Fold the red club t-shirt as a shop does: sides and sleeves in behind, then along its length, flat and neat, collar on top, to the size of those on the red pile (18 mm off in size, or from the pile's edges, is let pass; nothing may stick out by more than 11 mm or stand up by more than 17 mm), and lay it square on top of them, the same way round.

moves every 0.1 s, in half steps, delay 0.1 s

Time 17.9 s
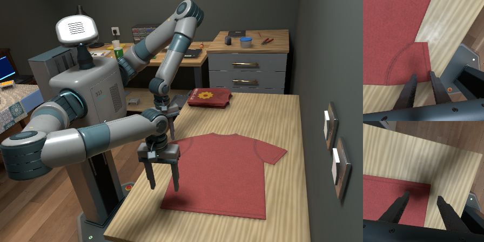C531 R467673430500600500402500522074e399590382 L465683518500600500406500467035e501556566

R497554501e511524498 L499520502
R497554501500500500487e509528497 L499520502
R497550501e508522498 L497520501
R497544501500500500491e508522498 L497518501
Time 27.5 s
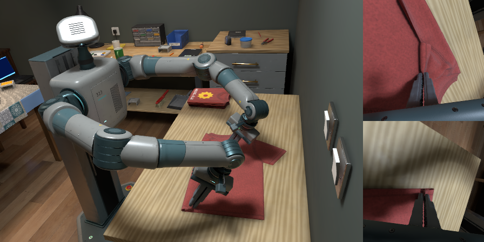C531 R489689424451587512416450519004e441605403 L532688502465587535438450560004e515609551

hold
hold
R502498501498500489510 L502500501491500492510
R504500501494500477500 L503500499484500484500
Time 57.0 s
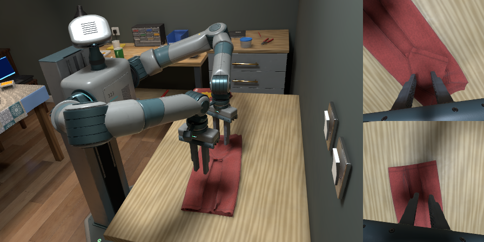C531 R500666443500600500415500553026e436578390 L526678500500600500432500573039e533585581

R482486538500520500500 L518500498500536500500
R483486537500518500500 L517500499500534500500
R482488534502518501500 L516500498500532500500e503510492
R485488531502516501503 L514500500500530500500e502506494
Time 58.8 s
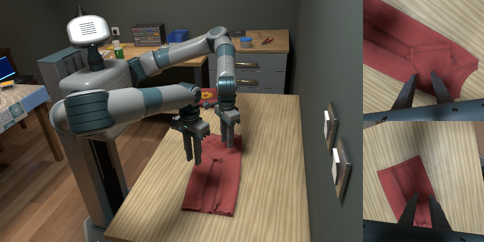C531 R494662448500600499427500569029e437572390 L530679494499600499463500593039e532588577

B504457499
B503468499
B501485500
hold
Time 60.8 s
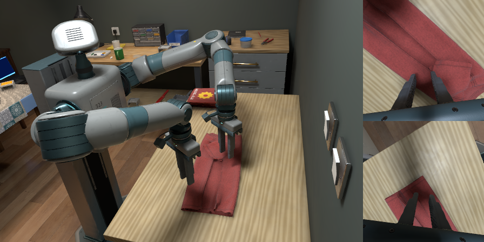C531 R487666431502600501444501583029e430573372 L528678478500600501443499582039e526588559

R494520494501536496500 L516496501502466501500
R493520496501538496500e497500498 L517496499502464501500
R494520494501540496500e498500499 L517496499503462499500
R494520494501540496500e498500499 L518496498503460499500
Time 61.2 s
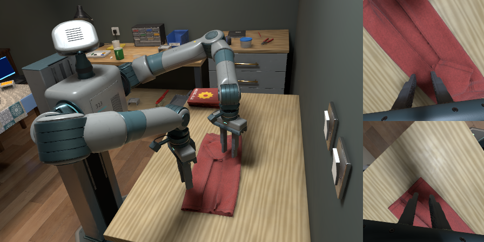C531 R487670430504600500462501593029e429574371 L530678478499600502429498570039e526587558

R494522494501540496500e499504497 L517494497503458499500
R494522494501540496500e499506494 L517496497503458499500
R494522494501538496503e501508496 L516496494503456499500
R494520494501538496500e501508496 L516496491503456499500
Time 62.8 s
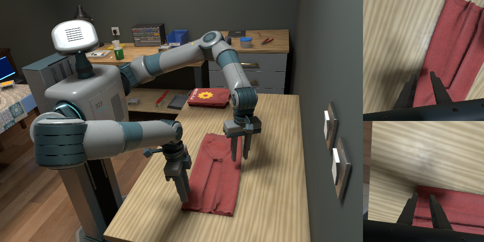C531 R485680426510599498522500597032e428575370 L538677466495600505403496477036e523585543

R499498502 L495498461501452498497
L494498458501452498500
L491498456501454498500
L492500454502454501500
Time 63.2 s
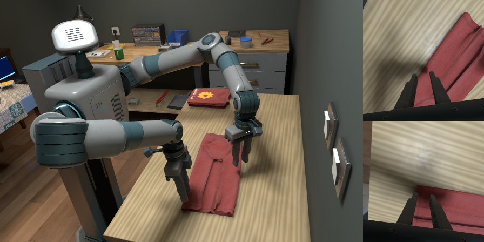C531 R485680426510599498523500597032e428575370 L538677460493600505412497453033e522585537

L489500452502456501500
L489500452502456501500
L486500452503458499500
L484502451503458499500
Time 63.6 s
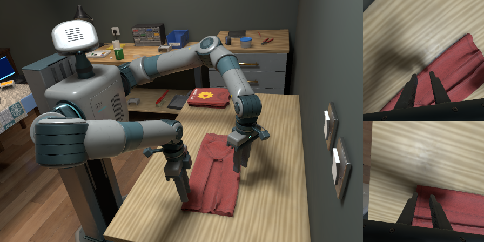C531 R485680426510599498522500597032e428575370 L536677452492600505426497433033e520586529

L483502450501460498500e480506443
L483502450501460498500
L483500450501462498500
L480500451501464498500
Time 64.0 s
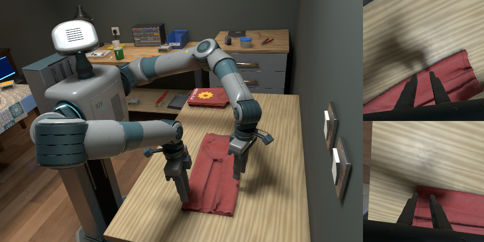C531 R485680426510599498522500597032e428575370 L534678444491600504443498418033e517587521

L479500452500466500500
L481502453500468500500
L479502455500470500500
L480502458502472501500
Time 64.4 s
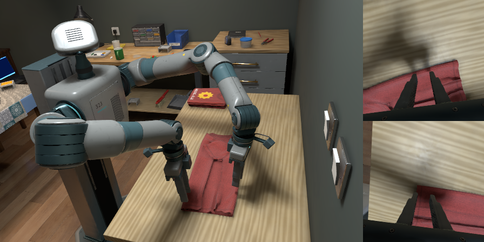C531 R485680426510599498522500597032e428575370 L530678436490599503459499409033e513587514

L479500460503474499500
L481500461501476498500
L479500462500478500500
L480502465
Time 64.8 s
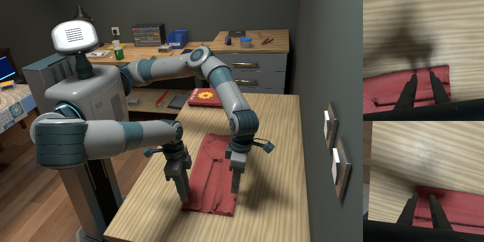C531 R485680426510599498522500597032e428575370 L527679430490599503472500404033e510589507

L481502468
L480502472500496500500
L481500475
L481500478
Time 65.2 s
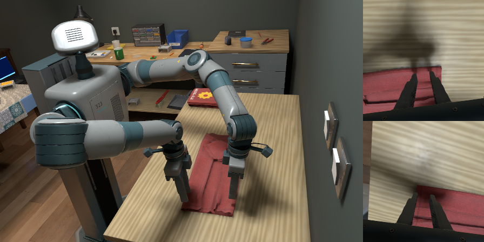C531 R485680426510599498522500597032e428575370 L524679424489599503477500403033e507591503

L481500478
L484500480
L485500483
L486500486
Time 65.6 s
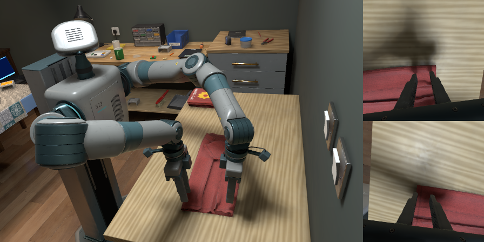C531 R485680426510599498522500597032e428575370 L522680421489599503478500403033e505592499

L486500488
L487500491
L488500492
hold
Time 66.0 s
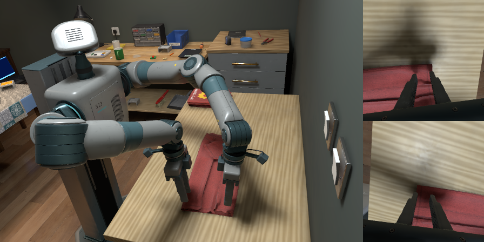C531 R485680426510599498522500597032e428575370 L520680418490599503478500402033e504593497

L494498498
hold
hold
L498498503
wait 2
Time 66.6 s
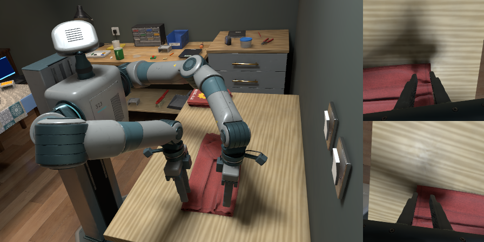C531 R485680426510599498522500597032e428575370 L519680418490599503478500403033e503593496

R499502502 L498502503
R501508503 L498508503
R501516503 L498514503
R501520503 L499520504
R501524503 L498524503
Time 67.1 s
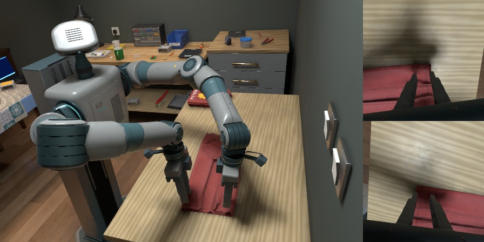C531 R485682426510599498522500597032e429576370 L519682418490599502478500402033e503594496

R501524503 L498526503
R501526503 L498526503e506532499
R501526503 L498526503e506532499
R501526503 L498524503e506532499
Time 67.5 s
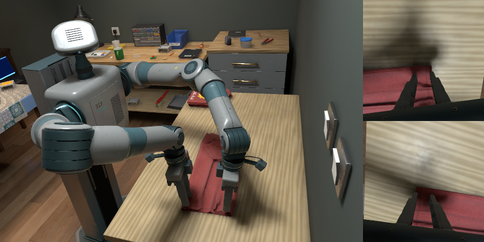C531 R485686426510599498523500597032e431579370 L519686418490599503478500403033e504596496

R501524503e511530495 L499524504
R501520503e507538490 L498520503
R499518502e505538489 L498516503498500499497
Re502530489 L498510503498500499508
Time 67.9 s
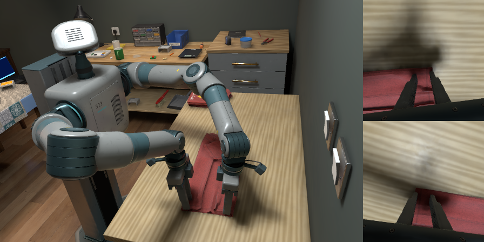C531 R485690426510599498522500597032e432582369 L519690418489599503478500403031e505600496

hold
L498502503500500500500
hold
L499502502
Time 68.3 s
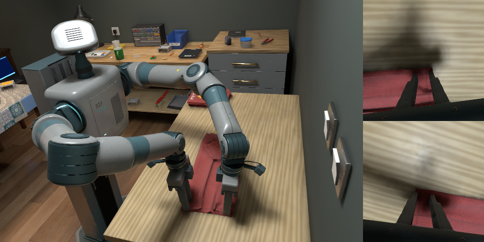C531 R485691426510599498522500597032e432585368 L519691418490599502478500403031e505600497

hold
hold
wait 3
R499500504 L499502504
R501500506500500500494 L500502507500500500496
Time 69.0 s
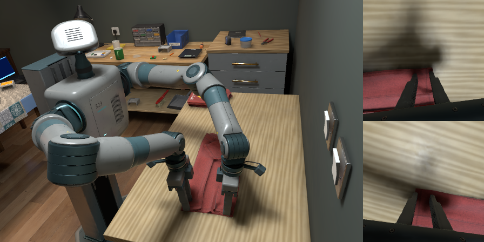C531 R485691426510599498522500597032e432586368 L519691418490599502478500403031e505601496

R500500507 L499502509
R502500508500500500497 L501502510500500500492
R501500510 L501500510
R501500510500500500495 L501500510500500500497
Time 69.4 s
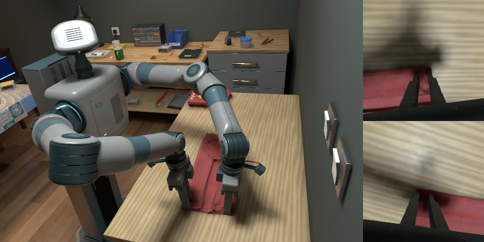C531 R486691427510599498523500597023e433586368 L519691419490599502478500403022e505600497

L501500510
R499500509500500500496 L501502510500500500496
R501500510 L499502512
R501500510500500500495 L499500512500500500496
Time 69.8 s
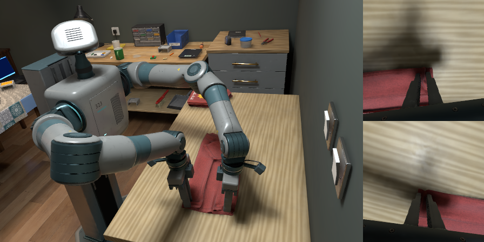C531 R486691428510599498523500597015e433586369 L519691419490599502478500403015e506600498

hold
R500500507 L499500509
hold
hold
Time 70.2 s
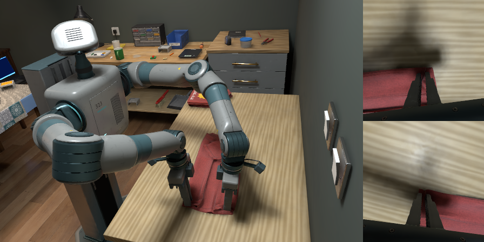C531 R486691428510599498523500597011e434585369 L519691420490600502478500403011e507599499

hold
R499500504500498500497 L499500504500500500497
hold
hold
R498502503500500500500
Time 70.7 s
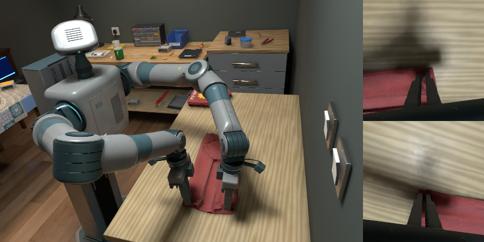C531 R486691429510599498522500597008e434585369 L519691421490600502478500403011e507599499

hold
hold
R499500502500500500504
R501500503500500500497 L499500502500500500497
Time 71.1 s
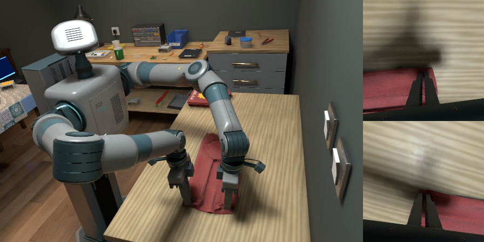C531 R486691429510599498522500597008e434585369 L519691421490600502478500403007e507599499

R501500503500500500494
L498500503500500500504
hold
L498500503500500500495
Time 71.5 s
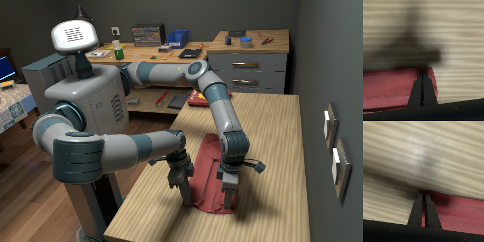C531 R486691429510599498522500597007e434586369 L519691421490600502478500403004e507599499

hold
hold
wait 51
L499494502499500502510
L499490502500500500514
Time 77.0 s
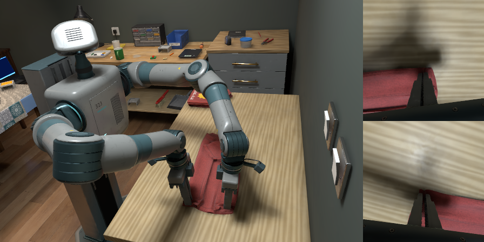C531 R486691429510599498522500597007e434586369 L519691421490600502478500403003e507599499

L499488502
L499488502501500498508
L498488499
L498488499503500499507
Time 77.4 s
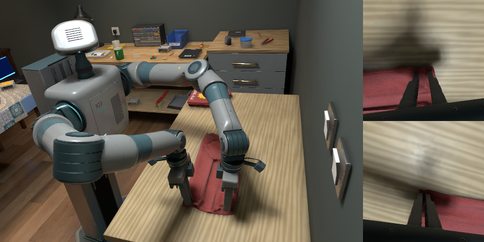C531 R486691429510599498522500597007e434586369 L519689421491600502478500403024e507598499

L499488497503500499500
L499488497504500498505
L499490497
L498490499
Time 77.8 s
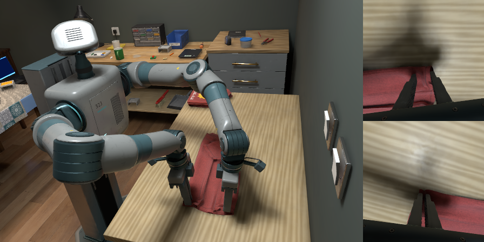C531 R486691429510599498522500597007e434586369 L519688420491600504478502403036e505598497

hold
hold
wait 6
L497500501
L497504501501500498500
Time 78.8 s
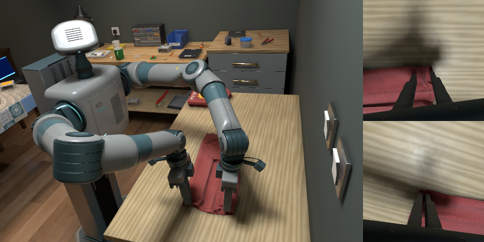C531 R486691429510599498522500597007e434586369 L519687419492600505478503403036e504598497

L499510502503500499500
L499512502504500498500
L500514500506500499500
L500514500
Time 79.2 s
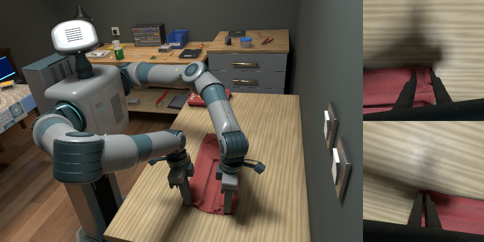C531 R486691429510599498522500597007e434586369 L519689419492600506478504403036e504599495

L500514500504500498500
L501512503
L499508502503500499500
Le497524493
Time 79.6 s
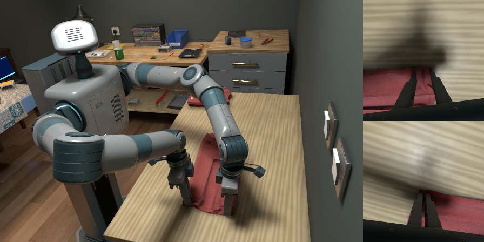C531 R486691429510599498522500597007e434585369 L519691419493599508478506403036e502601493

L499504504
L501504506503500499497
L502502508
R499500502 L501502510504500498495
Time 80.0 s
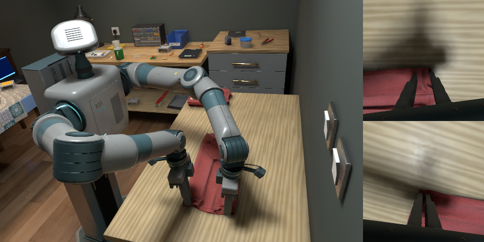C531 R486691429510599498522500597007e434586369 L520691419493599509478507403034e502603493

L499502512
L501502513504500498496
L501502513504500501500
L501502510504500501495
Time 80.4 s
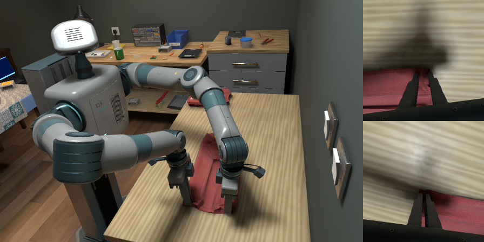C531 R486691429510599498522500597007e434586369 L520691420494599510478509403025e502602493

L501502510504500501500
L501502510506500499496
L499502512
L499502512504500498495
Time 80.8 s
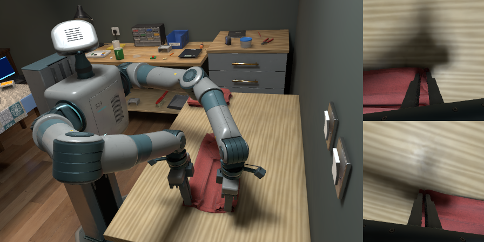C531 R486691429510599498522500597007e434586369 L520691421494599513478511403017e502603492

L501502513504500498500
L502502511503500499497
L501502510503500499500
hold
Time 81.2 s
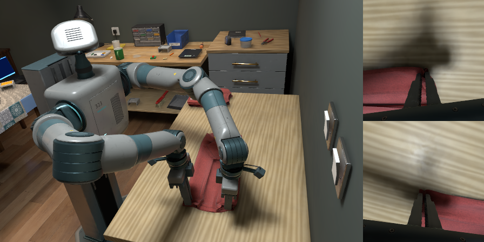C531 R486691429510599498522500598007e434586369 L520691422495599514478513403010e501603492

hold
L501502506502500501497
L501502506502500501497
L499502504
hold
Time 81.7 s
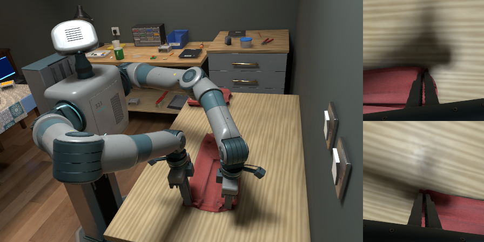C531 R486691429510599498522500597007e434586369 L520691422494599515478514403006e501603492

hold
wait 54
R498490506 L500492507498500499500
R501480510497500501500 L501482510496500499500
R502468516 L502470516494500501500
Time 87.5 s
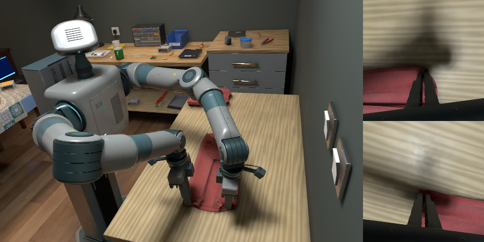C531 R486690429510599498522500597007e434585369 L520690422494599515478514403006e501603492

R502460518494500501500 L505460518493500503500
R502454518 L504452519492500502495
R503452521494500501500 L504448522492500502500
R505448525494500501500e513462528 L502446526491500503500
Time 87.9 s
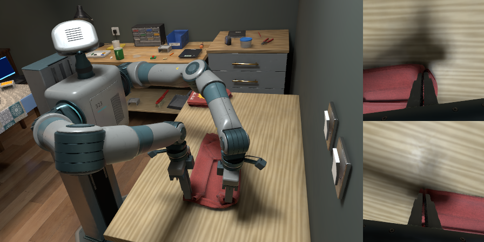C531 R487684432510599495522502597007e436582372 L521685425494599512478510403004e504598497

R506446528494500501500e516458534 L504444529491500503500
R505442532494500501500 L505442532488500504500
R506442535493500503500 L507440533489500502500
R506440538492500502500 L509440537489500502500
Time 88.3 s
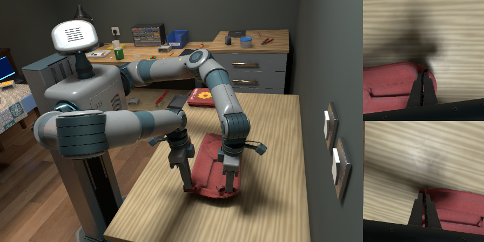C531 R488676435509599493522505597006e437575376 L522676429492600506478504403004e509591505

R508442542 L508440539488500504500
R509442544494500501500 L509440544488500504500
R508444546493500503500 L508442546488500504500
R509446547492500502490 L509444547488500504500
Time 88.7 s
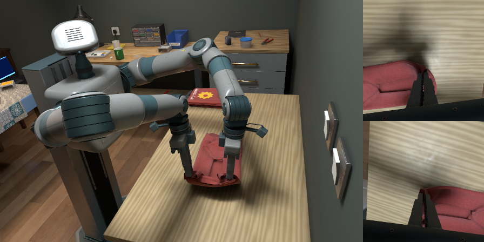C531 R489667442508599489522509597006e440569383 L524667434491600500477498403004e513584515

R508448549 L509446547488500504500
R510450550493500500500 L509450547489500505500
R508454549494500501500 L509454547491500503500
R509458547494500501500 L508458546491500503500
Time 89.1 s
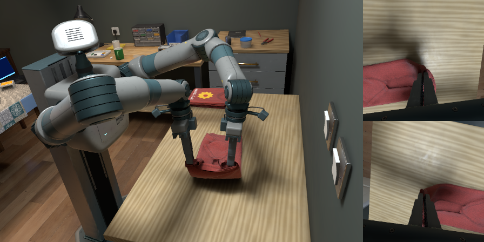C531 R491659449508599485522513597005e444563390 L526659441489599494478491403004e516578527

R508462546494500501500e519474551 L509460544491500503500
R507464543e517476550 L508464542491500503500
R506468542496500502500 L507468540492500502500
R507472536 L507472536492500502500
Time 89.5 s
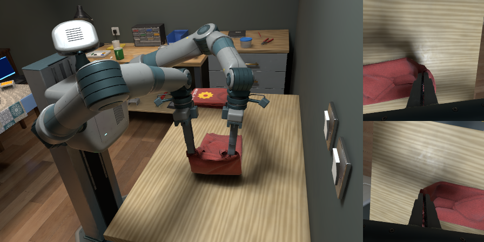C531 R493653456507598483522515596005e447558398 L528653448487598489478486403004e519576537

R505476532 L505476532
R503484524497500501500
L499490512
hold
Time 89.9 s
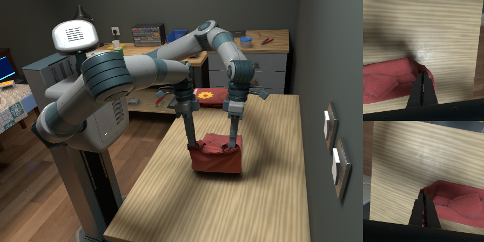C531 R494650460506598481522517596005e449556404 L529650453486598486478483404004e520574545

hold
hold
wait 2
R497500498
L498498499
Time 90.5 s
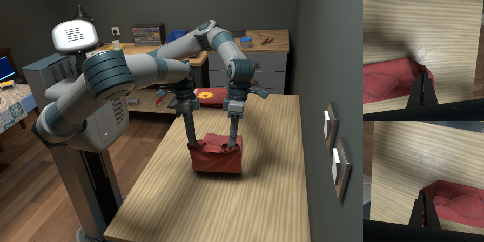C531 R494650461506598480522518596005e449555405 L529650453486598486478483404004e520574545

hold
hold
R498498499
hold
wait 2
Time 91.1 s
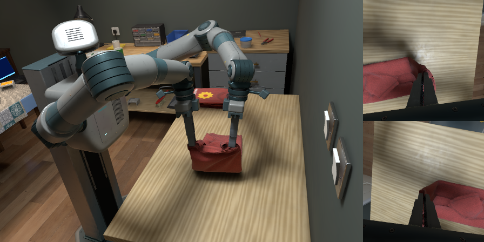C531 R494650460506598480522518596005e449555405 L529650453486598486478483404004e520574545

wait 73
B500501500
B498509500
B496522499
B493537499
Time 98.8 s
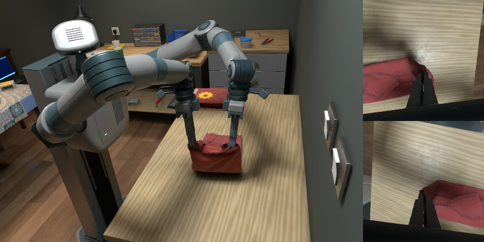C531 R494650461506598481522517596004e449555406 L529650453486598486478483404004e520574546

L501496513497500501500 B491549500
B489556500
B489558500
B490555499
